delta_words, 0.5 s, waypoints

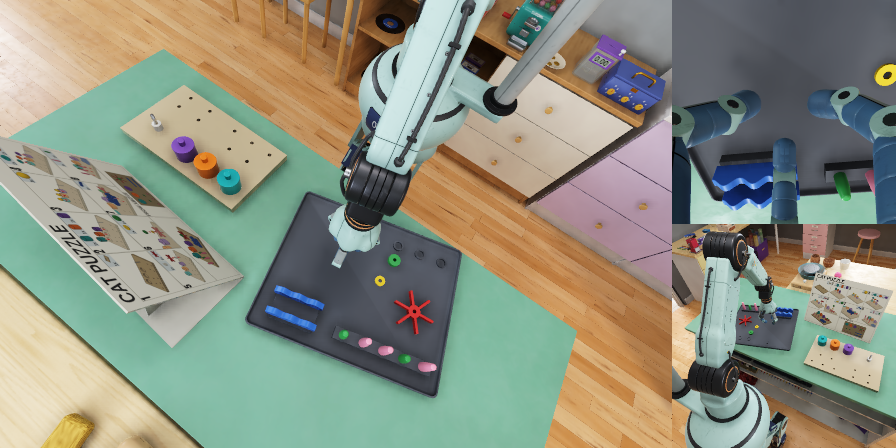R 107 593 221, 0 100 0, 56 0 -83, 37, tips 0 -26 146, 23 14 146, -23 14 147. Base. Camera 688, 13 90 42, 99 -14 0

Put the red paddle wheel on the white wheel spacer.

R right 163 down 36 near 114 cw 2 tipright 1 open 1t500500500i500500500m500500500
